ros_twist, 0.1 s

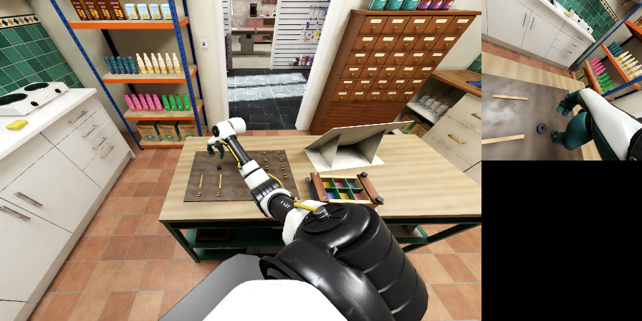R 589 -347 116, 0 0 -100, 94 35 0, 36, tips 15 21 125, 24 72 126, 6 72 126, -10 40 66, -22 39 59. Base. Head -40 46. Camera 56 -56 693, 53 -45 -72, -64 -77 0

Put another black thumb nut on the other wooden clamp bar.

twist: {linear: {x: -0.003, y: 0.001, z: -0.050}, angular: {x: 0.00, y: 0.00, z: 0.00}}
gripper: {position: 0.036}
thumb: {thumb_x: 0.000, thumb_y: 0.000, thumb_z: 0.000}
index: {index_x: 0.000, index_y: 0.000, index_z: 0.000}
middle: {middle_x: 0.000, middle_y: 0.000, middle_z: 0.000}
ring: {ring_x: 0.000, ring_y: 0.000, ring_z: 0.000}
little: {little_x: 0.000, little_y: 0.000, little_z: 0.000}
cmd_vel: {linear: {x: -0.001, y: -0.001}, angular: {z: -0.01}}
head: {pan: 0.00, tilt: 0.00}
